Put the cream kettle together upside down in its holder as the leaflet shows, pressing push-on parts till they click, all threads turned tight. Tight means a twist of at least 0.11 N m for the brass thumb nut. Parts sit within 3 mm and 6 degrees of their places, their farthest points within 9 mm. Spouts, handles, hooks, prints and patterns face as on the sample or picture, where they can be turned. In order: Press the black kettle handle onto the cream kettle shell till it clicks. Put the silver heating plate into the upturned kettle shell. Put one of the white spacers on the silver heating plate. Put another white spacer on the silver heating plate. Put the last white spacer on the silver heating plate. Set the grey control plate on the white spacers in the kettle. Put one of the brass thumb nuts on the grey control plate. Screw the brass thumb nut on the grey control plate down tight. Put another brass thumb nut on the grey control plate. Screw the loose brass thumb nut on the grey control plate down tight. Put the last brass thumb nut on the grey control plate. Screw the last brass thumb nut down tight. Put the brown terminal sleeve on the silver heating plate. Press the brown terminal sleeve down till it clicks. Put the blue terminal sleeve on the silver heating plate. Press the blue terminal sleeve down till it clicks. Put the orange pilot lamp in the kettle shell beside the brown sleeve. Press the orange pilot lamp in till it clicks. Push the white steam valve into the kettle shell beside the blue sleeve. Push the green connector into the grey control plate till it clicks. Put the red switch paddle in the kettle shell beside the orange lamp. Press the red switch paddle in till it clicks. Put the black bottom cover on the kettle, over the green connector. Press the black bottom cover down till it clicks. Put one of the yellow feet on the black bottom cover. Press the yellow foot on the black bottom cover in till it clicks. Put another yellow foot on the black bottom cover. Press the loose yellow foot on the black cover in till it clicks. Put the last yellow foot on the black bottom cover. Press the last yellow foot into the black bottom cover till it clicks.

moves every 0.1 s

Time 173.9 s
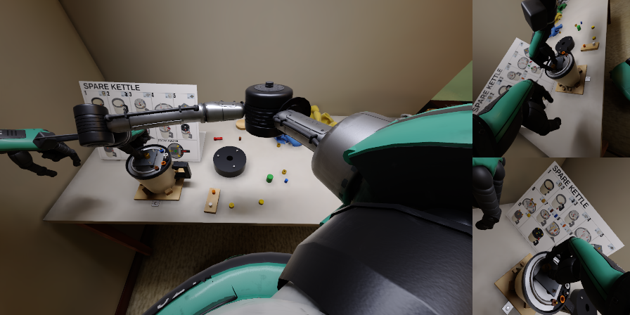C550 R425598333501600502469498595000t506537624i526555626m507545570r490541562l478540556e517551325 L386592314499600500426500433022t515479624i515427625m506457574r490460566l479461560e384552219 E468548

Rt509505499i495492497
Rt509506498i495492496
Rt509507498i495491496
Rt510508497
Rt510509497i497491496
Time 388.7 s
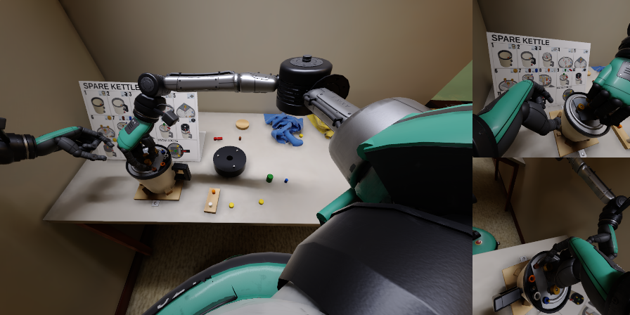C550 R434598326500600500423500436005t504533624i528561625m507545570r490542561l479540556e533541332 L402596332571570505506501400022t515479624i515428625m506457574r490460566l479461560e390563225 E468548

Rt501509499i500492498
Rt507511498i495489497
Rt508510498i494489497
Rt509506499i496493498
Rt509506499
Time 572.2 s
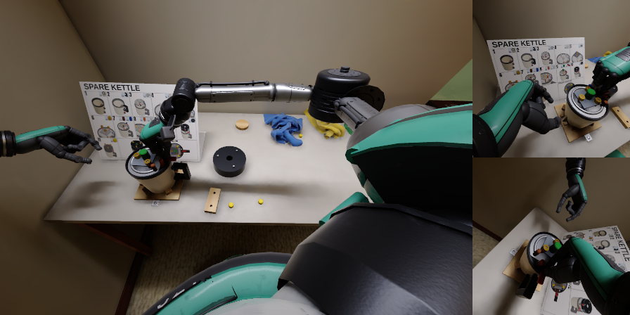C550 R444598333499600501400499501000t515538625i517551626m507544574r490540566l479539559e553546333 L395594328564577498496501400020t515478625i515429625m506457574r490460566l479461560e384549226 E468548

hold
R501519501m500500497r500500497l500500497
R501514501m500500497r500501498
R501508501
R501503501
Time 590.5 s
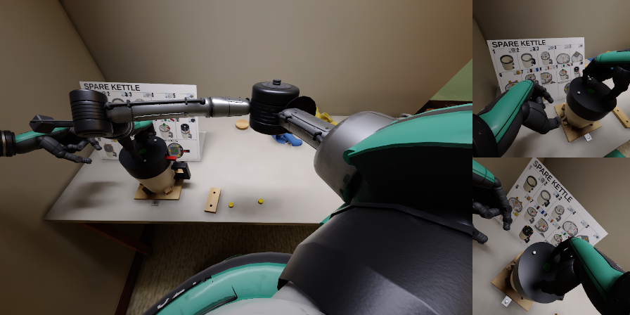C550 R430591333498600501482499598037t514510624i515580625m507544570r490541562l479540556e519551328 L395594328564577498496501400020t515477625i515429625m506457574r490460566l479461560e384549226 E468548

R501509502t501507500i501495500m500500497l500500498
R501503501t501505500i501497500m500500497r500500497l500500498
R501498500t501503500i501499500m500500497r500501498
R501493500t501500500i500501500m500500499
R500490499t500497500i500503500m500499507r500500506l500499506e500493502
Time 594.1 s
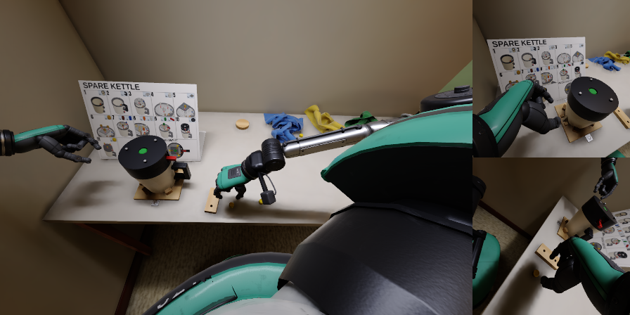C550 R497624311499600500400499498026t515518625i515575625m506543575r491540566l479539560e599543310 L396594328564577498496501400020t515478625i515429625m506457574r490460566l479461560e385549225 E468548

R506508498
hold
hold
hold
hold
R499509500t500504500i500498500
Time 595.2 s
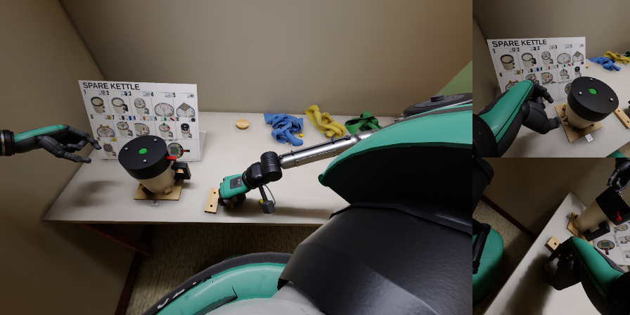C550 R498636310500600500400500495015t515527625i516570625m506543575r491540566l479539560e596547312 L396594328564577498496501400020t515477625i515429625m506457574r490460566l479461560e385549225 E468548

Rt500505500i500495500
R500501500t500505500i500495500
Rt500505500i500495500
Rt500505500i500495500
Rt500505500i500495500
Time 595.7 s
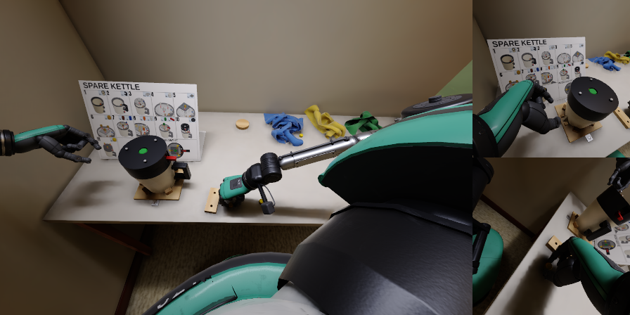C550 R498637310500600500400500495006t516533625i516565626m506543575r491540566l479539560e596548312 L396594328564577498496501400020t515478625i515429625m506457574r490460566l479461560e385549225 E468548

Ri500494500
Rt500504498i500495498m500500499r500500499l500500499
Rt500508497i501491497m500500497r500500497l501500497
Rt500509497i501491497
Rt500510497m500500497r499500497l501501497
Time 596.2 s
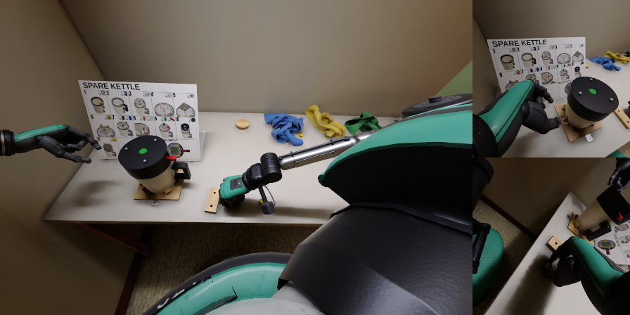C550 R498637310500600500400500495004t515534624i515563625m506543572r491540563l479539557e596548312 L396594328564577498496501400020t515477625i515429625m506457574r490460566l479461560e385549225 E468548

R500499500t501508498i501493498m500500497r499500497l501500497
R499494500t501505499i501495499m500500497l500500498
R496487501i501496499m500500497r500501497l500500498
R490478503m500500497l500501499e497493504
R483472504r500501499
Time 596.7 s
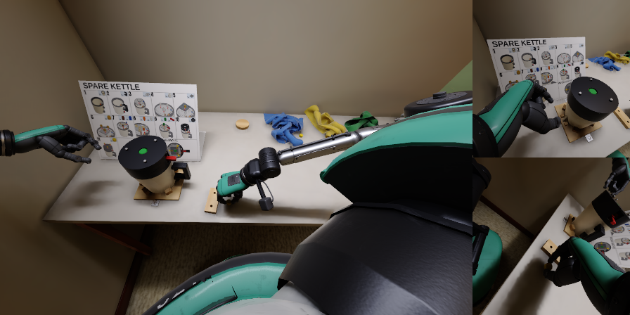C550 R495631311500600501400500495005t515534625i516563626m506544568r490541560l479540554e596546312 L396594328564577498496501400020t515478625i515429625m506457574r490460566l479461560e385549225 E468548

R476464507
R471460508
R468455510
R467455510
R467454510m500500501r500500501
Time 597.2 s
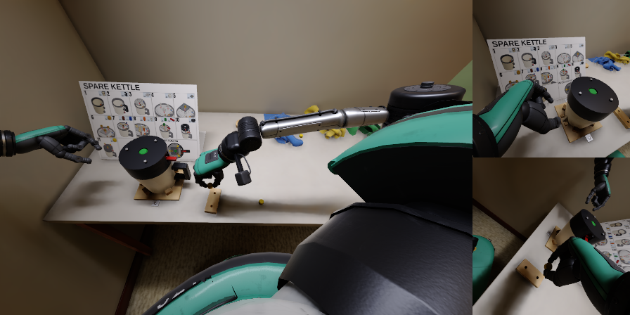C550 R480609315500600500400500495004t515534625i516563626m506544567r490541560l479540554e588546319 L396594328564577498496501400020t515477625i515429625m506457574r490460566l479461560e385549225 E468548

R466454510
R466454510e470494519
R465457511e467492519
R460463512
R455471513
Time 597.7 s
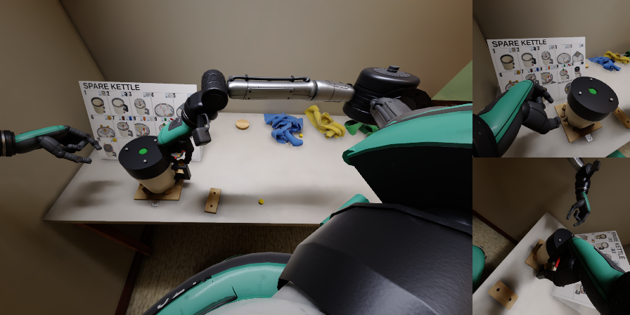C550 R461588320500600500400500494004t515534625i516563626m506544568r490541560l479540554e572543328 L396594328564577498496501400020t515478625i515429625m506457574r490460566l479461560e385549225 E468548

R450483515
R447493516t500506498i500494498
R446499515t501507498i501493498m500500499r500500499
R447502515i501492498r500501498l500500499
R453504514501501501500t501508498m500501498e454498500
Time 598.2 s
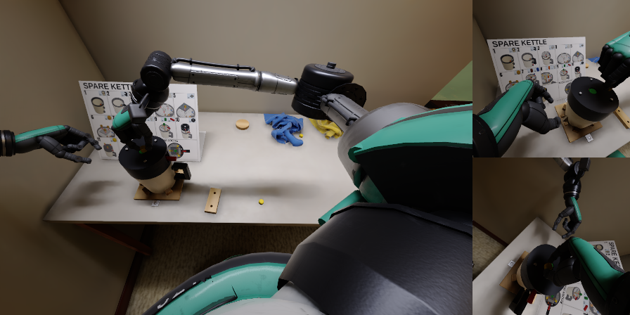C550 R434585328501600500400501494004t516534624i516563625m506544567r490542559l478540554e544544333 L396594328564577498496501400020t515478625i515429625m506457574r490460566l479461560e385549225 E468548

R459506513t501509497i501491497m500501498r500501498l500501498
R467506511m500500497r500501498
R474506508m500500497r500501498l500501498
R483505506
R489504504
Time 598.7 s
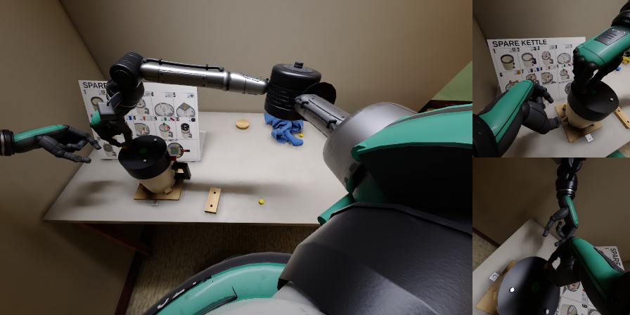C550 R420587332500600500400500495004t516535624i515563625m506544563r490543557l478542551e528544331 L396594328564577498496501400020t515478625i515429625m506457574r490460566l479461560e385549225 E468548

R495502502t501508498i501493499
R498501501t500505499i500495499m500500501l501500501
Rt500504499i500495499m500500503r500499502l501499502
Rm500500504
R501500499i501495499r500499503l500499502
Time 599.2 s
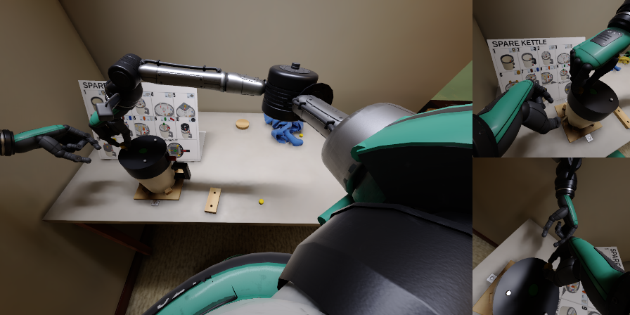C550 R419588333500600501400500495005t515534624i515563626m506544566r490542559l479541553e527544330 L396593328564577498496501400020t515478625i515429625m506457574r490460566l479461560e385549225 E468548

R503501499
R504502498
R503503499500500501500
R501503499
R501504500
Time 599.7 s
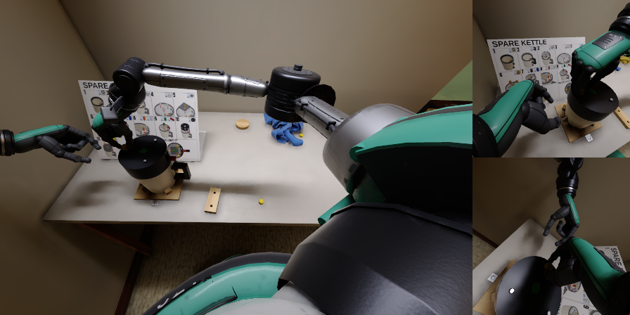C550 R420589332499600501400499495005t515534624i516563626m506544567r490542560l478540554e528545331 L396593328564577498496501400020t515477625i515429625m506457574r490460566l479461560e385549225 E468548

R500505499
R500505499
R500504500
hold
hold
R500500500
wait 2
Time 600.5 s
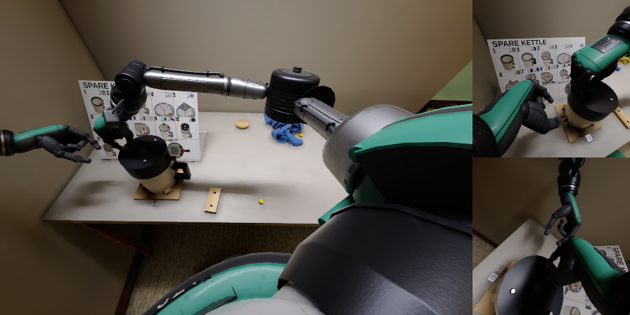C550 R420590332499600501400499495005t515534624i516563626m506544567r490542560l478540554e528546331 L396594328564577498496501400020t515477625i515429625m506457574r490460566l479461560e385549225 E468548

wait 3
R500500500t500503499i500497499
R500499500t500501500i500500501
Rt500499500i500501500
R500498500t500498500i500501500
R500494500t500497500i500502499
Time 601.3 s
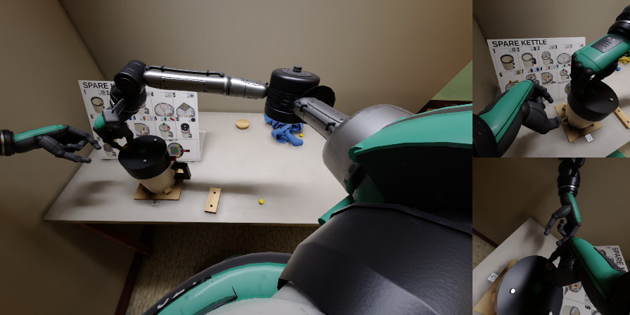C550 R420590332499600501400499495007t515533624i516565626m506544567r490542560l478540554e528546331 L396594328564577498496501400020t515477625i515429625m506457574r490460566l479461560e385549225 E468548

R500490500t500497500i500503500
R500491501500500499500t500495500i500503500m500500501r500500501l500500501
R499494502i500501500m500499503r500499503l500500502
R499496502m500499505r500498503
R499498501m500500505r500498503l500500502
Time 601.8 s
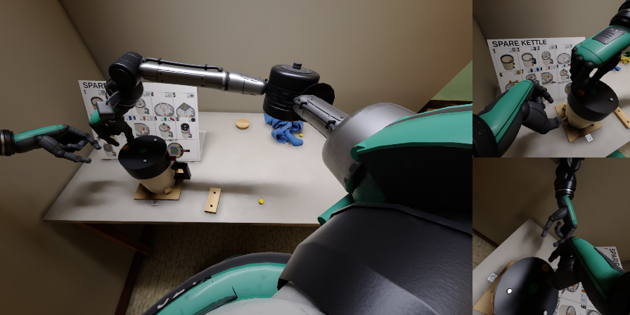C550 R419587333500600500400500495013t515527624i516567626m506543571r490540563l478540556e527544331 L396594328564577498496501400020t515478625i515429625m506457574r490460566l479461560e385549225 E468548

Rm500499503r500500502
Ri499499500m500500502r500500502l500500502
Rt500503500i499497500m500500502r500500502l501499503
Rt500505500i500494500
Rt500505500i501494500
Rt500505500i501493500
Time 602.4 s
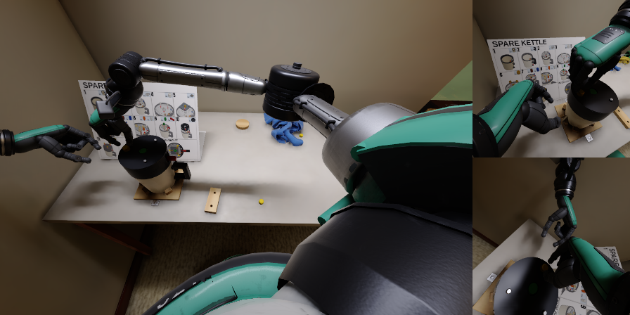C550 R419587333500600501400500495007t515531624i515562626m506543574r490540566l479539560e527544331 L396593328564577498496501400020t515478625i515429625m506457574r490460566l479461560e385549225 E468548

Rt500504500i501494500
R500501500t500504500i501494500
R500503500t500505500i501494500
R500506499t500505500i501494499
R500508499t500505500i500495499
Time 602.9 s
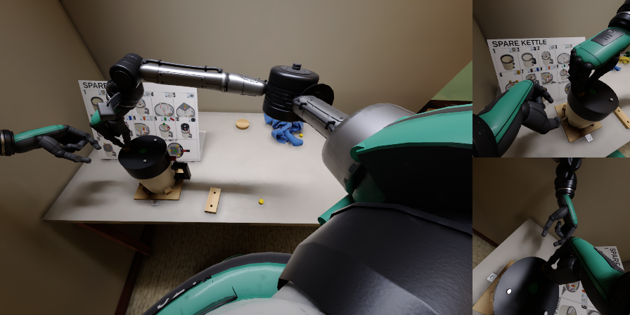C550 R419588333500600501400500495000t515538625i517554626m506543574r490540566l479539560e527545330 L396594328564577498496501400020t515478625i515429625m506457574r490460566l479461560e385549225 E468548

R501510500t500505500
R502514500t500504498i500495498m500500499r500501499l500500499
R502518500t501506498i501494498m500500497r500501498l500500498
R501521500r500500497l500500497
Rm500500497r500500497
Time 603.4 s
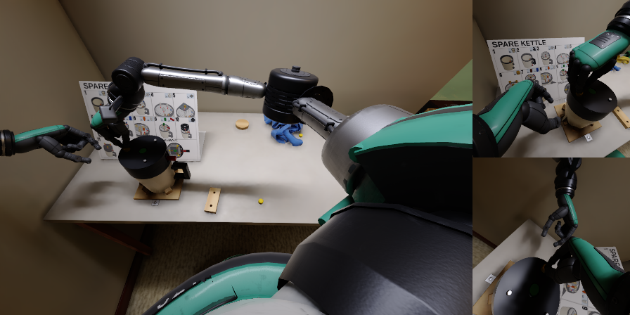C550 R418588333498600501400498495000t515539625i517552626m506543572r490540564l479539558e527546331 L395593328564577498496501400020t515478625i515429625m506457574r490460566l479461560e384549226 E468548

Rm500500497l500500498
R502515501
R502509501m500500498r499501498l500501499
R502503501
R502497500
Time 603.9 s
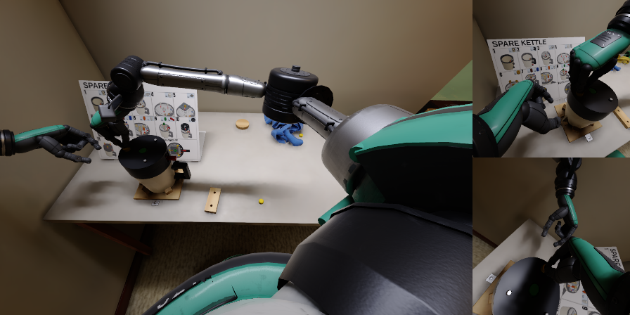C550 R419588333499600501400499495000t515540624i516552626m506544569r490541561l478540555e527545331 L396594328564577498496501400020t515478625i515429625m506457574r490460566l479461560e385549225 E468548

R502492500
R501488500
R501490500
hold
R500499500
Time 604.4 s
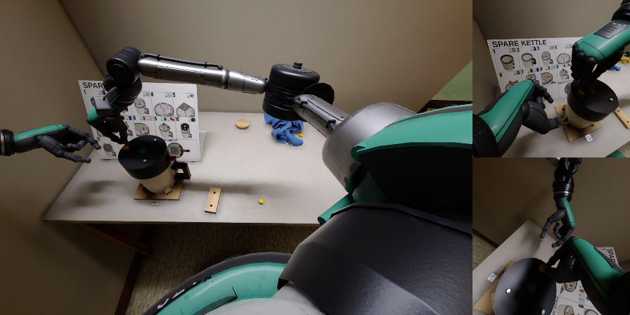C550 R419584333500600501400500495000t515540624i517552625m506544568r490541561l478540555e527544331 L396593328564577498496501400020t515478625i515429625m506457574r490460566l479461560e385549225 E468548

hold
R501499500t501504499
R508496498t500498499i500501500m500500501r500500501
R516493496t500487500i499514501m500500504r500499503l501499503
R527492494499499500500t500480500i498523500m500500505r500499505l501498503e528496506
R537493492499498500500t500481501i499521500m500500504l501499503e537496506
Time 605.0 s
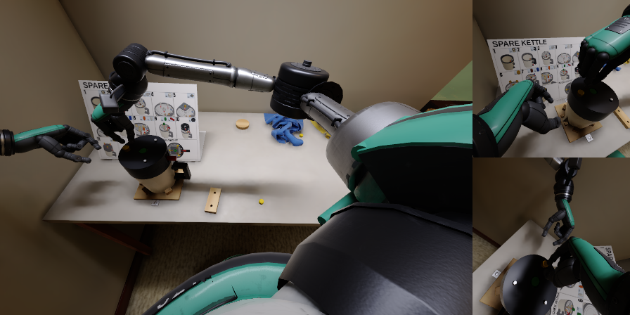C550 R426582331500600500400500495009t515530624i516563626m506543572r490540564l479539558e534543332 L396593328564577498496501400020t515478625i515429625m506457574r490460566l479461560e385549225 E468548

R547496490t500489500l500500502
R553497489500498500500
R556499489499498500500
R556499489499498500500t500499500
R556500489499497499500
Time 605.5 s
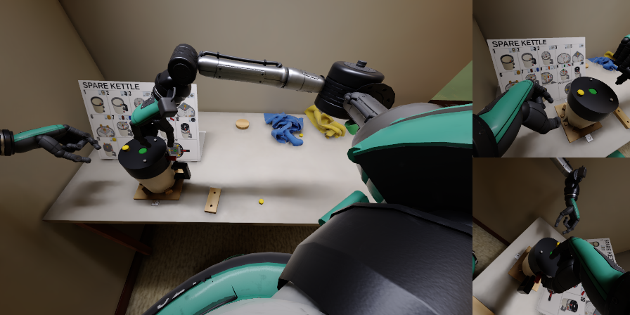C550 R452581327499600500400499492026t515519624i515575626m506543574r490540566l479539560e560543332 L396593328564577498496501400020t515478625i515429625m506457574r490460566l479461560e385549225 E468548

R556500490
R556501490499498499500
R556504489499498499500
R554512490500497499500
R550522490
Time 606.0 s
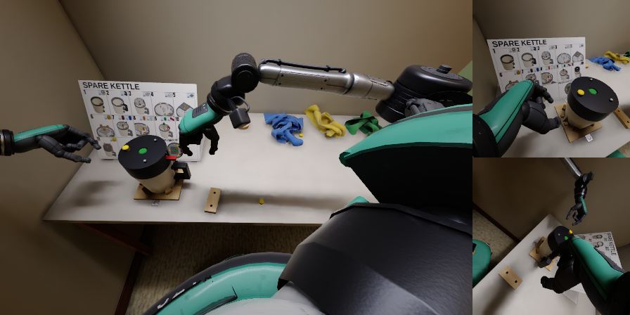C550 R480583322499600500401499488026t515518624i515575626m506543574r490540566l479539560e588539320 L396593328564577498496501400020t515477625i515429625m506457574r490460566l479461560e385549225 E468548

R546531491499498499500
R542537492
R539540493499498500500
R538541493
R539541493500498500500
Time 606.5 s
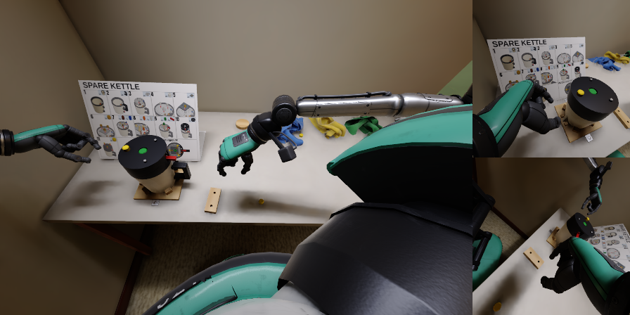C550 R502602318499600500401499485026t515518624i515575626m506543574r490540566l479539560e605533304 L396593328564577498496501400020t515478625i515429625m506457574r490460566l479461560e385549225 E468548

R538540492
R536537493500499499500
R533534494500499499500
R528529495
R523524495500499500500e504498493
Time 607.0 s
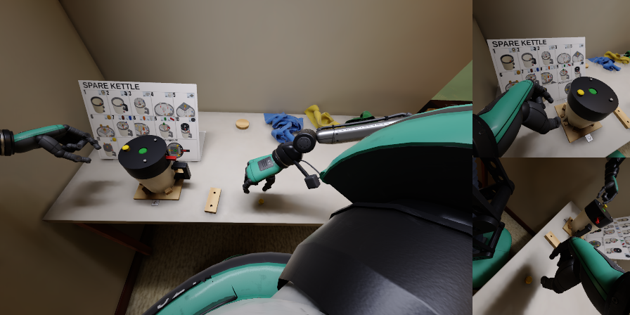C550 R519620315499600500401499483026t515518624i515575626m506543574r490540566l479539560e610528297 L396593328564577498496501400020t515477625i515429625m506457574r490460566l479461560e385549225 E468548

R518518497e503502494
R512513498e502500497
R507507498e500501499
hold
hold
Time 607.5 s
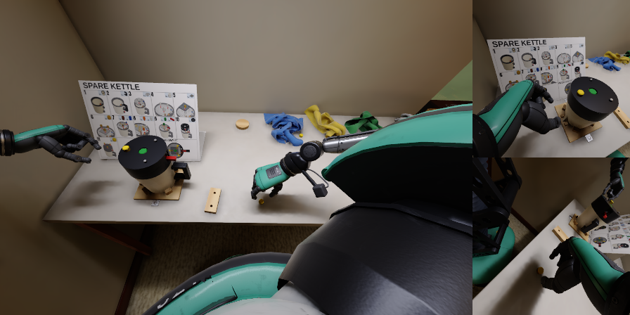C550 R525627314499600500402499482026t515518624i515575626m506543574r490540566l479539560e611529295 L396594328564577498496501400020t515477625i515429625m506457574r490460566l479461560e385549225 E468548

hold
R500509500500499500500t500503500i500496500
R500519501t500506500i500494500
R500523501i500494500
R500520500t500505500i500494500
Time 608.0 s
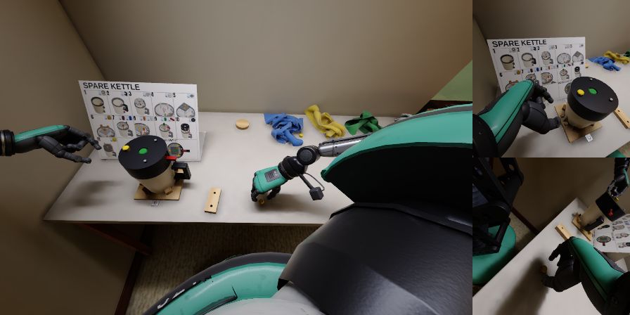C550 R525633314499600499402499482019t515523625i515570626m506543574r490540566l479539560e609532298 L396594328564577498496501400020t515477625i515429625m506457574r490460566l479461560e385549225 E468548

R500514500t500504500i500494500
R500509500501500499500t500504500i500494500
Rt500505500i500493500
Rt500505500i500493500
R502501500500500500500t500505500i501493500
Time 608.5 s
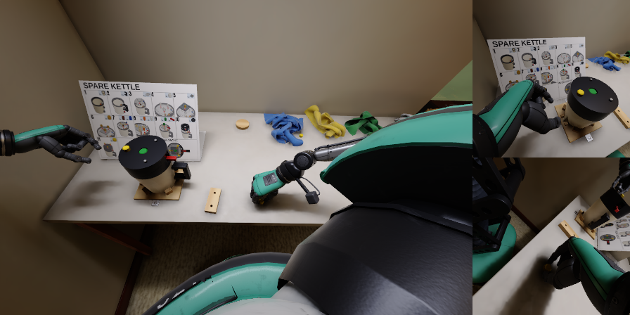C550 R524637314500600500402500482009t515529625i515562626m507543574r490540566l479539560e608534300 L396594328564577498496501400020t515477625i515429625m506457574r490460566l479461560e385549225 E468548

Rt500505500i501491499
Rt500502499i501494498
Rt500506498i501490497m500500499r500500499l500500499
Rt501509497i502489496m500500497r500500497l501500497
Rt501510497
